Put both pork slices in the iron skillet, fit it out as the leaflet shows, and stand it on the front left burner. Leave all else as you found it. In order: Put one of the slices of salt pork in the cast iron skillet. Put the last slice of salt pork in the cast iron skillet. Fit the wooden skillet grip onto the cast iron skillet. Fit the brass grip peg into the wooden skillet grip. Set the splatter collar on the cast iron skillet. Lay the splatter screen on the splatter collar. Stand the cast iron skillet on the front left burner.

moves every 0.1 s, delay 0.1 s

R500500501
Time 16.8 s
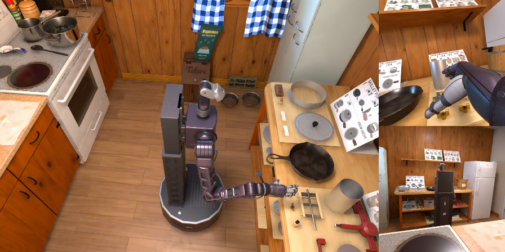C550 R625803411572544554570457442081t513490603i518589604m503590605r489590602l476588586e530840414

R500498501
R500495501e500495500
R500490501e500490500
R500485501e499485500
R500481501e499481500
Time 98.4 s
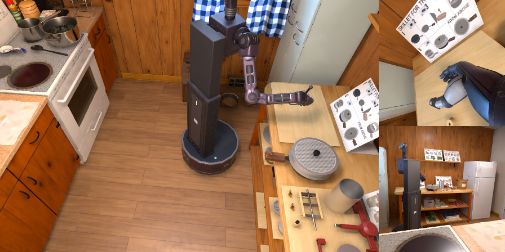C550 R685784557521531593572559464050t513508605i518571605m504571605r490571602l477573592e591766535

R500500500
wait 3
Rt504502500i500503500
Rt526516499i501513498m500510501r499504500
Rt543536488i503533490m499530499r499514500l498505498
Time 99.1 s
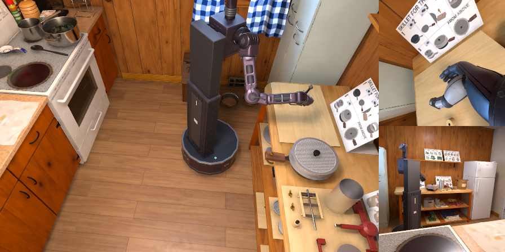C550 R685784556521531593572559464050t513508605i518571605m504571605r490571602l477573592e591766535

Rt542554473i504539484m500543492r497536491l495514494
Rt518561462i503534480m500541485r497541484l491525485
Rt493550465i502519485m500526486r497534481l492524483
Rt485529480
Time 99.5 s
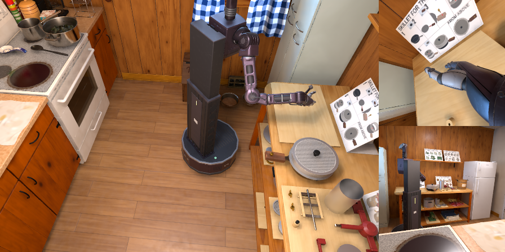C550 R685784556521531593572559464041t563558582i521611591m503612600r487603596l472586586e592766535

Rt489512492i500501499m500503497l498507493
Rt497502500i499486509m500494504r500499501l499502498
Rt502498502i498466511m500473510r501483510l501493505
Rt504495504i498457505m501457505r502462512l504476510
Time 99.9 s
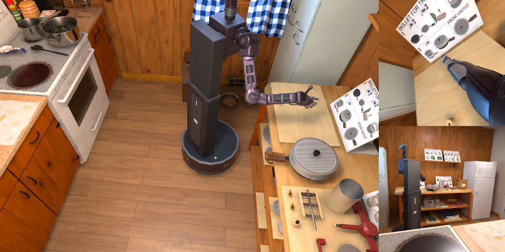C550 R685784556521531593572559464020t549586562i522616586m503622593r486620584l467602573e591766535

Ri498464496m501457497r503453503l505463506
Ri499482495m500474494r502464495l505465498
Rt502498501i500493497m500490496r501481493
Ri500497498m500496498
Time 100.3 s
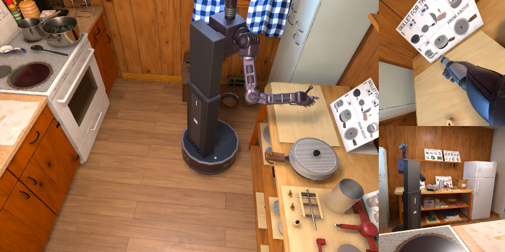C550 R685784556521531593572559464000t553582566i519570590m504574595r489572592l472567581e591766535

Rl500497498
Rt503491505i500499499r499494503l497494503
Rt502491505l497495503
Rt511484507r499494503l498495503
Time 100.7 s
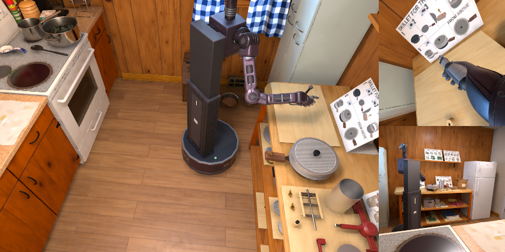C550 R685784556521531593572559464000t554580568i519567588m504571594r489565589l473557578e591766535

Rt516481506r500494503l500495502
Rt517479505r501494503l500495502
Rt513480504r501494502l501495502
Rt509482502r501494502l501495502
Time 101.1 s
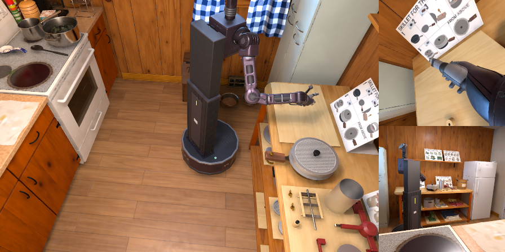C550 R685784556521531593572559464000t568559576i519567588m504571594r488557594l471551582e591766535

Rt507483502r501493502l502495502
Rt505484501r501493502l502495501
Rt504484500r501493501l502495501
Rt503485500r501493501l502494500
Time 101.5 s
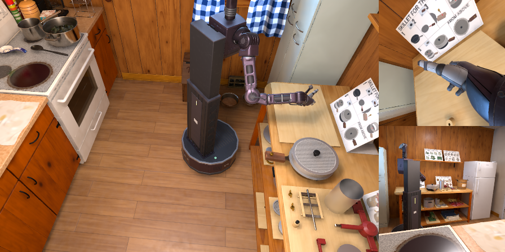C550 R685784556521531593572559464018t578539579i519567588m504571594r489550597l473545584e591766535

Rt503485499r501493501l502494499
Rt503485498l503493498
Rt502486498r500498502l503494498 B498498499
Rt501486498 B492494497
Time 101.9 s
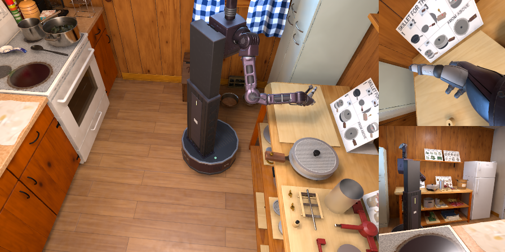C550 R685784556521531593572559464036t582521578i519567588m504571594r490542598l475538583e591766535

Rt500488499 B483487493
B473480489
Rt499495501 B465474485
Rt498498502 B458469482
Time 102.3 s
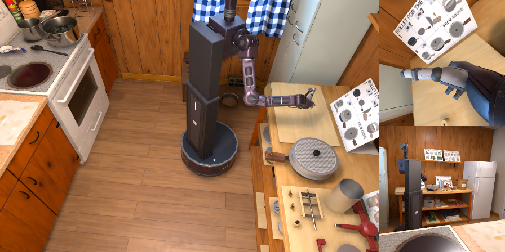C550 R682784548522531592572559462050t583507576i519567588m504571594r490542600l478534582e588766527

Rt498499502 B452465480
Rt497499503 B447461478
Rt497498503l499500500 B444459477
Rt496498504l500499499 B443458476
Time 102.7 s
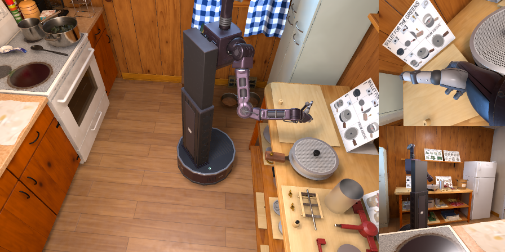C550 R670784517528531591569559459052t581504579i519567588m504571594r490542600l477534582e575766503

Rt492497506l499498499 B444459477
Rt488496509l498497499 B446461478
Rt486496509l498496499 B450464479
Rt485496509l498496499 B455467481
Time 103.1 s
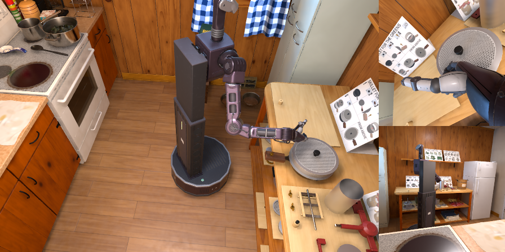C550 R653784482534531589567559454055t572501586i519567588m504571594r490542600l479537583e558766474

Rt484497508l498496499 B462471484
Rt484498508l497496498 B470477487
Rt483499507l497496498 B478483490
Rt484499505l497496499 B487491494
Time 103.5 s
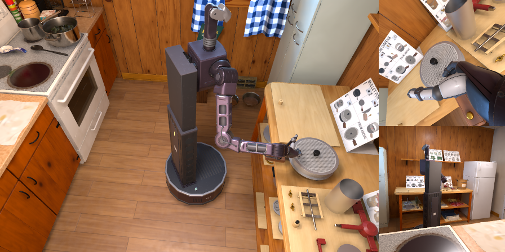C550 R639784457538531587564559451060t553497597i519567588m504571594r490542600l479537583e544766454

Rl497496499
Rl498496499
Rl498496498
Rl498496498
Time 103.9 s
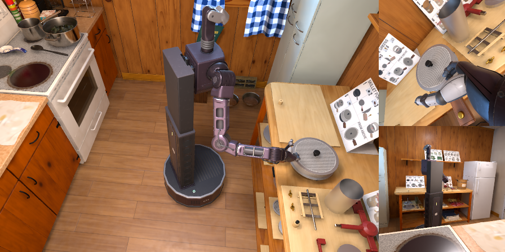C550 R637784453539531587564559450060t538496602i519567588m504571594r490542600l479538583e541766451

Rl498496499
Rl497496499
Rl497496499
Rl497496499
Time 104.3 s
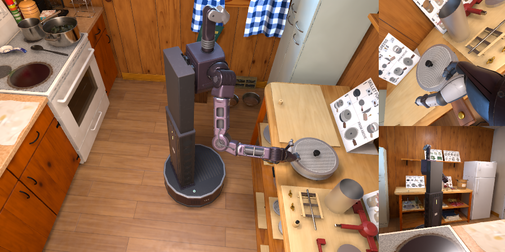C550 R637784453539531587564559450061t537496602i519567588m504571594r490542600l479538583e541766451

Rl498496499
Rl498496499
R500500501l498496498
R500509501l498496498
R500521500l497496499
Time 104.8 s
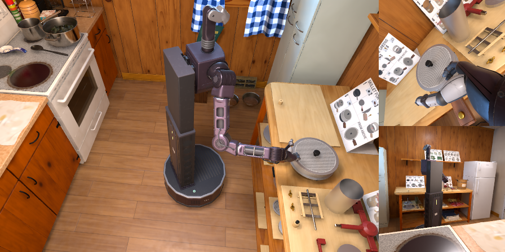C550 R637784453539531587564559450061t537496602i519567588m504571594r490542600l479537583e541766451

R499535499l497496499
R499544498500501500500l497496499
R499549498l498496498
R499549498l498496498
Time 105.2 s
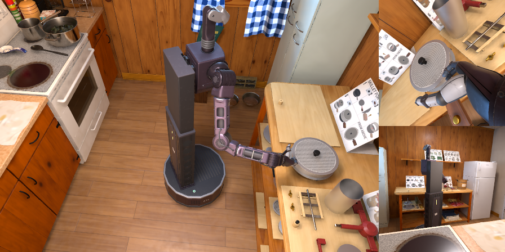C550 R637797452539531587564559450061t537496602i519567588m504571594r490542600l479538583e542768454

R499542499l498496499
R499532500l497496499
R499519500l497496499
R500508501l497496499
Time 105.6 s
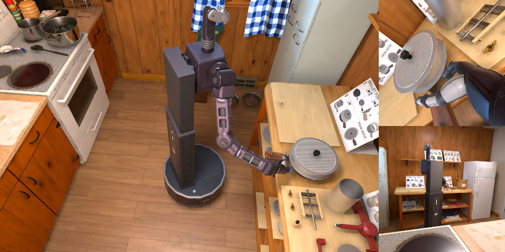C550 R636814451539530587564559450061t537496602i519567588m504571594r490542600l479537583e547771459

R500501501l498496499
Rl498496499
Rl498496498
R502507503l497496498
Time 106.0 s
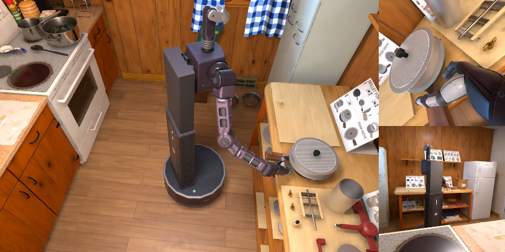C550 R636817451540531587563559450061t537496602i519567588m504571594r490542600l479537583e548771459

R504517505500499500500l497496499
R505523509l497496499
R506523513500499501500l498496499
R505516519l498496498
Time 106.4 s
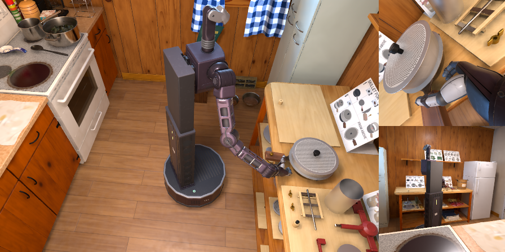C550 R638824454539531587564559451061t537496602i519567588m504571594r490542600l479538583e553772461

R503507524l498496498
R501501525500500502500l498496499
R501499523502500503500l497496499
R502498519504500503500l497496499
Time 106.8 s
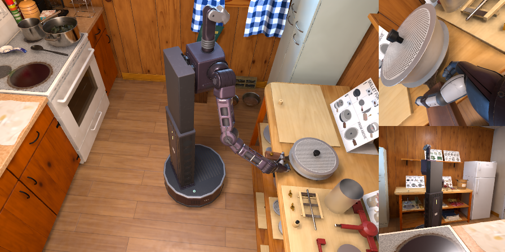C550 R639827463538531587563561451061t537496602i519567588m504571594r490542600l479537583e553774466

R502498516506500503500l497496499
R502498514506500504500l498496499
R501498512505500503500l498496499
R500498508503500502500l498496498
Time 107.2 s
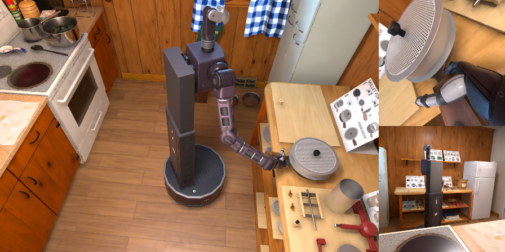C550 R640826469536526589559567456061t537496602i519567588m504571594r490542600l479538583e553775468

R500499504l498496498
Rl497496499
Rl497496499
Rt494500502l497496499
Rt481501503l498496498
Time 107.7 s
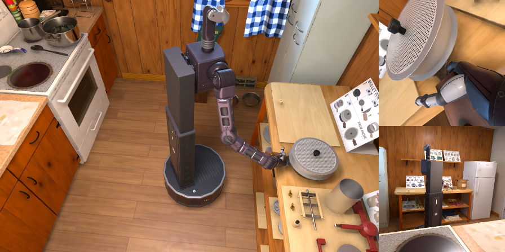C550 R640826470536525590559569457061t537496602i519567588m504571594r490542600l479538583e553775468

Rt481501503l498496499
Rt482502501l498496499
Rt490501500l497496499
Rl497496499
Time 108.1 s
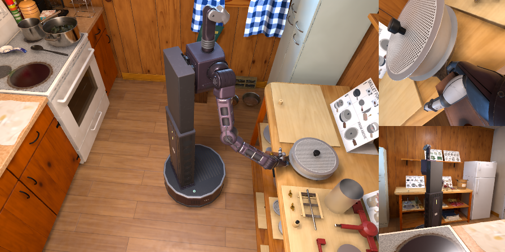C550 R640826470536525590559569457059t516497605i519567588m504571594r490542600l479537583e553775468

Rt498500500l497496498
Rl498496498
Rl498496498
Rl498496499
Rl497496499
Rl497496499
Rl497496499
Rl498496499
R499500501501501496500l498496499
R499500501501501492500l498496498
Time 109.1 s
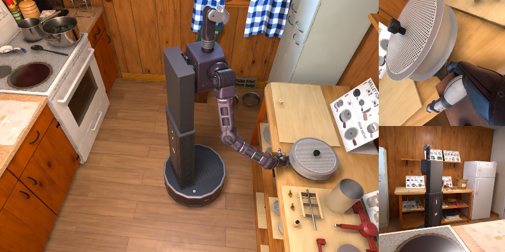C550 R640826470536525590559569457059t513497605i519567588m504571594r490542600l479538583e553775468

R498500501501502489500l498496498
R499500501501502489500l497496499
R499500501500502488500l497496499
R500499502499501488500l497496499
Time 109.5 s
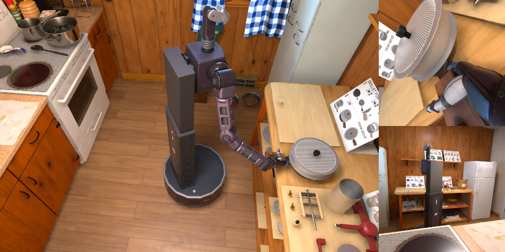C550 R639826470541517589567560457059t513497605i519568588m504571594r490542600l479538583e552776471

R499498502498501488500l498496499
R499497502498501488500l499494498
R500496501497501488500l498494498
R501496501496501488500t497501499l498494498
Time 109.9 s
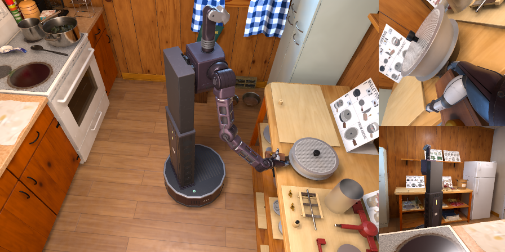C550 R639826470545512588575548455061t515497605i517570589m504571594r490542600l481536583e552778475

R500494502496501487500t494502499l498494498
R500493502495501486500t489502499l498494498
R500491502495501485500t486501499l496497499
R499489501496501484500t485499499l496498499
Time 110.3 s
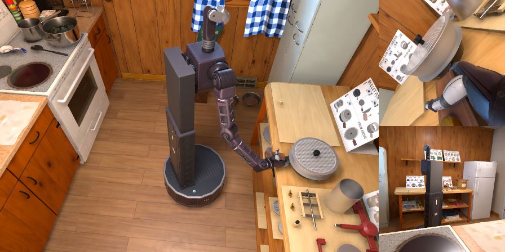C550 R639825471547512588580536452060t518499604i513572589m503571593r490542600l482535582e553778477

R499485501497501482500t483498498l495498499
R499481500498501480500t482496498l496497499
R499480500498501481500t481496497l497496499
Rt480493497l497496499
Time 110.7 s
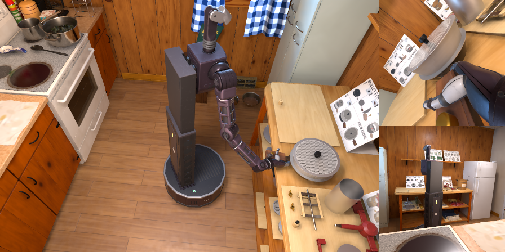C550 R640824470549509587582529451063t522499605i512574590m502573594r490542600l479538583e553779479

Rt479493496l497496499
Rt481493496l497496499
R498486503t482495497l497496499
R498486502t485500499l497496499
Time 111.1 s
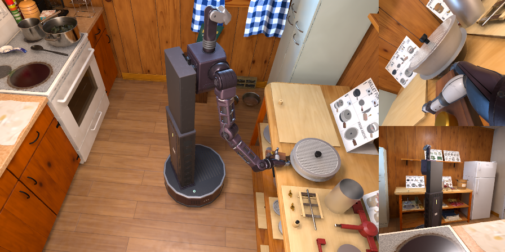C550 R640823470550510586582527450068t521493603i512575590m502573594r490542600l479538583e553779479

Rt487504500l498496498
Rt487505501l498496498
Rt487505500l498496498
Rt487505500l497496499
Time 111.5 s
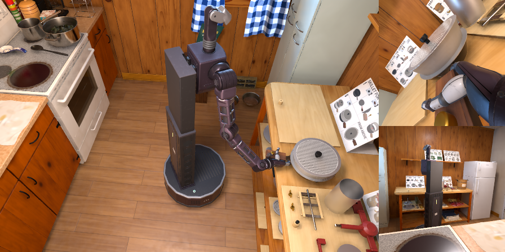C550 R640823470549510586582527450064t524497604i512575590m502573594r490542600l480537583e553779479

R497480502t487505500l497496499
R496471502500499487500t486502500l497496499
R495460502t484497500l497496499
R494453502501500487500t482491499l497496499
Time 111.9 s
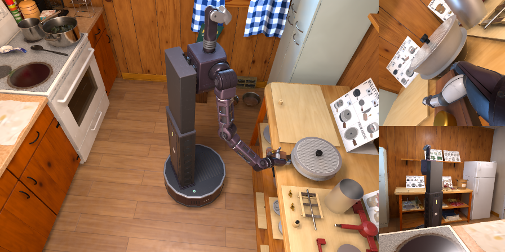C550 R640819470549510587583527451059t525503605i512575589m502573594r490542600l479538583e550779479

R494447502502500487500t481488498l497496499
R493443502t481488497l497496499
R491441501l498496499
R490439502t482500499l498496498
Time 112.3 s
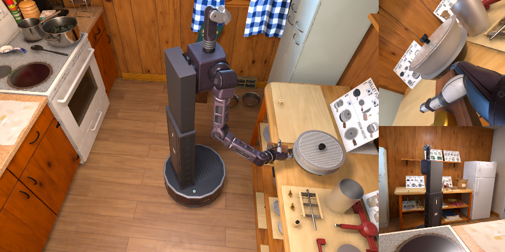C550 R637803471549510587583528451071t524491604i512575590m502573594r490542600l479538583e540780479

R490438502t484509500l498496498
R490437502t485514500l497496499e486496492
R490438502t485514499l497496499e482490479
R489439503t485513498l497496499e484488478
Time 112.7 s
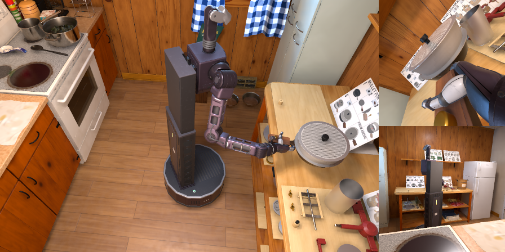C550 R634783471548510587583527451061t524501604i512575590m502573594r490542600l479538583e531777473

R490443504t484504499l497496499e491493488
R492448504t483493500l497496499
R494458504t481482499l497496499
R495467504t481482498l498496498
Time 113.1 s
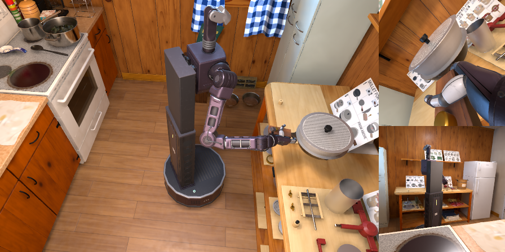C550 R630766471548510587583526451057t524505604i512575590m502573594r490542600l479538583e525771461

R496476504t480482496l498496498
Rt481487495l498496498
Rt482495498l497496499
R498487504t484507501l497496499
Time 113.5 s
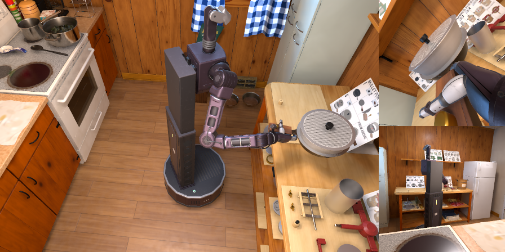C550 R630762471548509587583527451077t522485602i512575590m502573594r490542600l480537583e524769459

Rt485510502l497496499
Rl497496499
Rl497496499
Rl497496499
Rl497496499 B500500499
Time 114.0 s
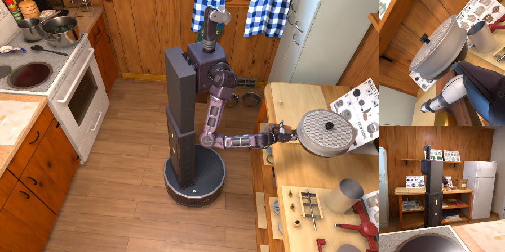C550 R630762471548509587583527451068t523494604i512575589m502573594r490542600l479538583e524769459

Rl498496499 B499499496
Rl498496498 B498497491
Rl498496498 B496496487
Rl497496498 B495495483
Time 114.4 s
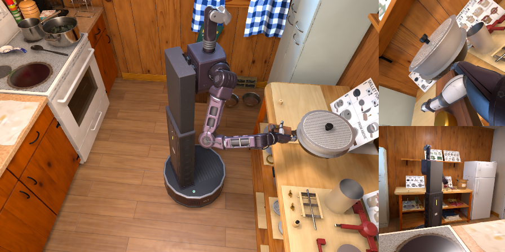C550 R629762469549510586582527450068t523494604i512575590m502573594r490542600l480537583e523769458

Rl497496499 B494494479
Rl497496499 B493492475
Rl497496499 B492492471
Rl497496499 B490491467
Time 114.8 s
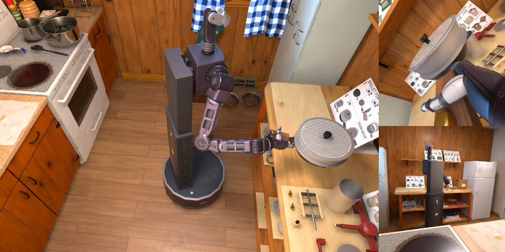C550 R623762457555510583579527445068t523494604i512575590m502573594r490542600l479538583e518769455

Rl498496499 B489490463
Rl498496499 B488488459
Rl498496499 B488487456
Rl497496499 B486486453
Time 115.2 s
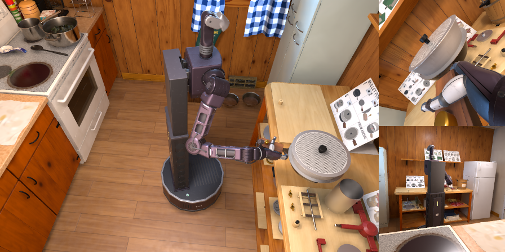C550 R612762440563510577572527437068t523494604i512575590m502573594r490542600l479538583e507769449

Rl497496499 B485485448
Rl497496498 B484484445
Rl497496498 B483484442
Rl497496498 B482483438
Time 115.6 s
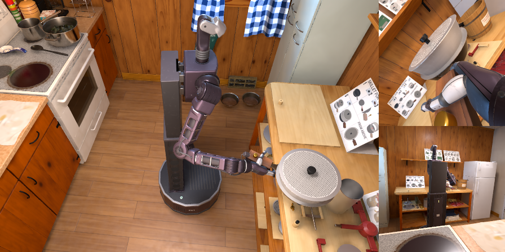C550 R593762417574511566562527426068t523494604i512575590m502573594r490542600l479538583e492769442

Rl497496499 B481482436
Rl498496499 B480481433
Rl498496499 B479480430
Rl498496499 B479480426
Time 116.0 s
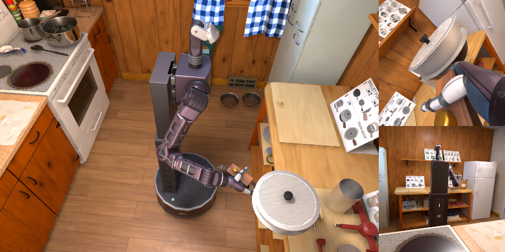C550 R566762394585511551547527416068t523494604i512575590m502573594r490542600l479538583e471769437

Rl497496499 B478479424
Rl497496499 B477478422
Rl497496499 B476477421
Rl497496498 B476477418
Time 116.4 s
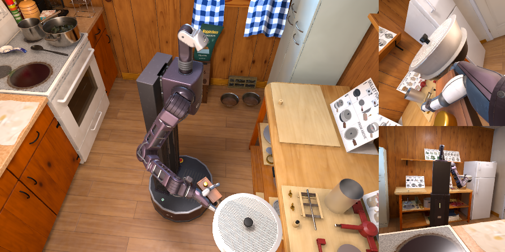C550 R529762373594511531527527408068t523494604i512576590m502573594r490542600l479538583e446769436

Rl498496498 B475477416
Rl498496498 B474477415
Rl497496499 B473476413
Rl497496499 B474476412
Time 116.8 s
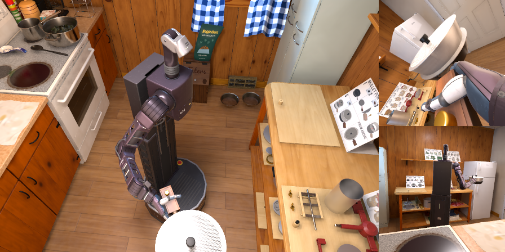C550 R484762360599511507504526404068t523494604i512576590m502573594r490542600l479538583e419769441

Rl497496499 B474476410
Rl498496499 B473475409
Rl498496499 B472475409
Rl498496499 B472474408
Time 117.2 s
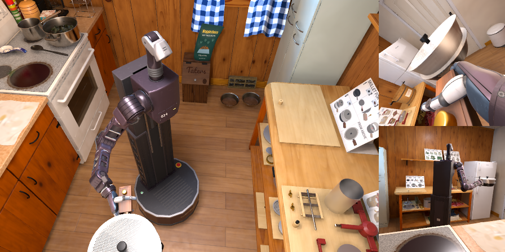C550 R435762359598511482479526406068t523494604i512576590m502573594r490542600l479538583e393769454

Rl497496499 B472475407
Rl497496499 B472475407
Rl497496499 B472475407
Rl497496498 B472474407
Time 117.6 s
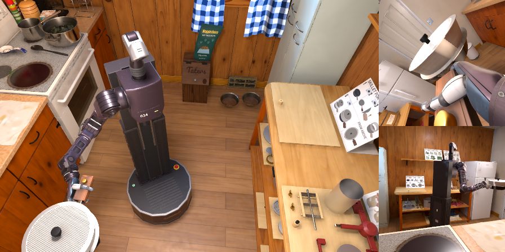C550 R384762372589511456455526415068t523494604i512576590m502573594r490542600l479538583e370769474

Rl497496498 B473474408
Rl497496498 B473475408
Rl498496499 B473475410
Rl498496499 B472475410
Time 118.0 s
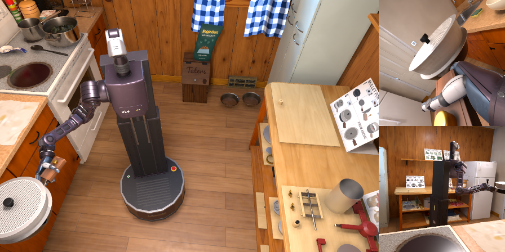C550 R340762396575511435434526429067t523494604i512576589m502573594r490542600l479538583e352769499

Rl498496499 B473475410
Rl497496499 B474476412
Rl497496499 B474477413
R505487499l497496499 B474477415
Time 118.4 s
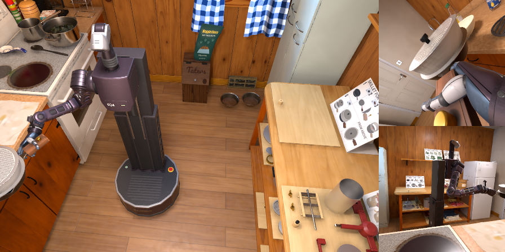C550 R305762431556511418418526448067t523495604i512576589m502573594r490542600l479538583e343769527

Rl497496499 B475477417
Rl497496498 B476477419
Rl498496498 B477478421
Rl498496498 B478479424
